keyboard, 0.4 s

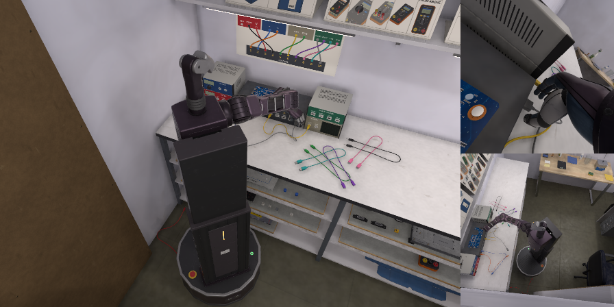R 333 1259 1318, 6 100 5, 89 -3 -45, 41, tips 13 12 104, 17 66 105, 3 66 105, -11 66 102, -23 67 92. Base. Camera 2125, -2 76 65, 100 3 0

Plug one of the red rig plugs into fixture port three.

> a28 r29 s26 k3 q22 j1 x1
